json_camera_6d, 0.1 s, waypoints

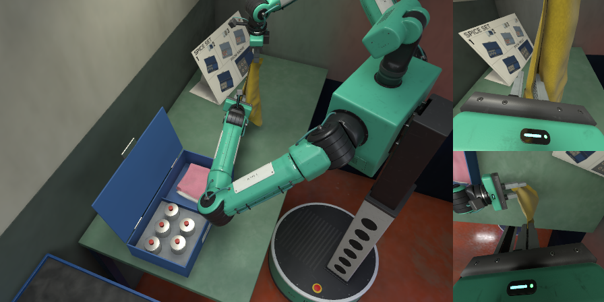R 115 -355 1387, 5 62 78, 9 -78 62, 2. L 58 -231 1539, 13 -57 81, 95 32 7, 20. Base. Camera 2135, -1 -62 -78
{"right": {"position": [0.115, -0.355, 1.387], "rotation": [-0.995, -0.044, 0.094, 0.093, -0.782, 0.616], "gripper": 0.002}, "left": {"position": [0.058, -0.231, 1.539], "rotation": [0.297, -0.754, -0.585, 0.945, 0.319, 0.069], "gripper": 0.020}, "base": [0.000, 0.000, 0.000]}

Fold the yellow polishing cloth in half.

{"right": {"position": [0.115, -0.355, 1.387], "rotation": [-0.993, -0.049, 0.106, 0.104, -0.778, 0.619], "gripper": 0.000}, "left": {"position": [0.057, -0.233, 1.539], "rotation": [0.291, -0.761, -0.580, 0.948, 0.310, 0.069], "gripper": 0.020}, "base": [0.000, 0.000, 0.000]}
